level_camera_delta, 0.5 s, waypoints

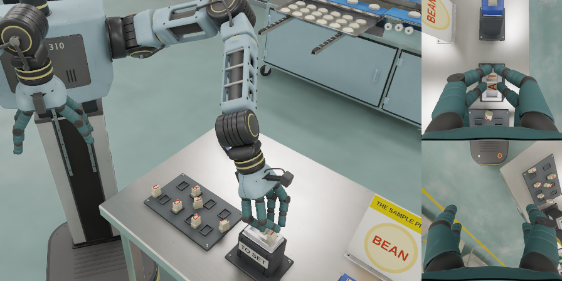R -298 497 616, 0 100 0, 97 0 26, 112, tips 19 -66 131, 19 66 131, -19 66 131, -19 -66 131. L 140 663 545, 37 87 -32, -66 0 -75, 1, tips 19 10 129, 19 -7 128, -19 -15 131, -19 16 131. Base. Camera 813, 1 63 78, 100 -2 0

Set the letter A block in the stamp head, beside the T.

R500500500500500500500 L502503498500500499499t500500500i500500500m500510497r500491497 B500500500
